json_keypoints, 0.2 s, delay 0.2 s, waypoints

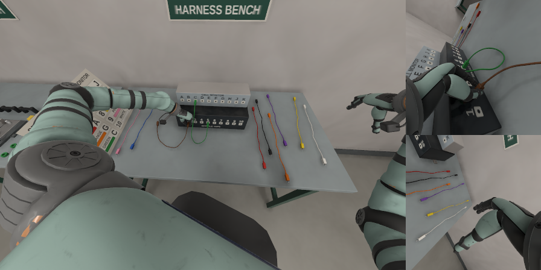R 549 -278 312, 22 -34 -92, 85 52 1, 81, tips 13 -10 103, 18 89 104, 3 90 105. L 468 328 58, 16 8 -98, -43 90 0, 1, tips 14 -29 105, 15 -48 106, 6 -38 54. Base. Head 26 53. Camera 74 33 627, 52 27 -81, 45 -90 -1
{"right": {"points": [522.9, -236.9, 421.6, 505.9, -304.1, 311.5, 591.6, -251.5, 312.1], "thumb": [12.6, -10.4, 103.3], "index": [17.8, 89.0, 104.3], "middle": [3.4, 89.6, 105.3]}, "left": {"points": [447.7, 318.9, 175.5, 463.0, 337.4, 57.5, 472.0, 318.6, 57.6], "thumb": [14.4, -29.4, 104.6], "index": [15.3, -47.7, 105.9], "middle": [5.7, -38.0, 53.5]}, "base": [0.0, 0.0, 0.000], "head": [0.462, 0.922]}

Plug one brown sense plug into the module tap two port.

{"right": {"points": [522.8, -236.6, 421.1, 506.1, -304.2, 311.2, 592.0, -251.9, 312.0], "thumb": [12.6, -10.3, 103.3]}, "left": {"points": [456.3, 323.8, 176.2, 471.3, 341.7, 58.1, 479.8, 323.7, 58.1], "thumb": [16.7, -62.0, 87.5], "index": [19.8, -16.0, 85.9], "middle": [5.7, -38.0, 53.4]}, "base": [0.0, 0.0, -0.001]}
